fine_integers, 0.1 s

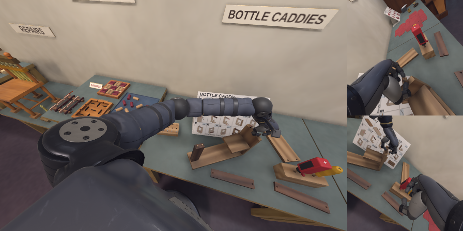R 468 -361 314, 0 1 -100, 88 48 1, 7, tips 18 31 106, 18 63 108, 7 44 74, -10 40 66, -21 39 59. L 604 -92 216, 0 0 -100, -67 74 0, 6, tips 17 -31 106, 18 -62 107, 7 -43 70, -10 -40 62, -21 -39 55. Base. Head 40 51. Camera 109 49 726, 48 41 -77, 64 -77 0
46817,-36114,31435,-16026,-27000,-119,706,1762,3132,10638,1793,6295,10760,653,4381,7423,-977,4002,6616,-2146,3916,5933,60444,-9235,21560,-11317,29270,44,642,1706,-3095,10608,1793,-6188,10729,673,-4287,7044,-963,-4027,6169,-2117,-3891,5534,0,0,0,6993,8861

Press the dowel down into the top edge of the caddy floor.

46828,-36103,31431,-16027,-27000,-118,709,1765,3124,10639,1785,6205,10753,571,4383,7377,-979,4004,6594,-2107,3922,5912,60666,-9344,22843,-11320,29266,51,643,1709,-3099,10598,1805,-6210,10803,573,-4324,7397,-976,-4021,6291,-2084,-3966,5800,0,0,2,6970,8867
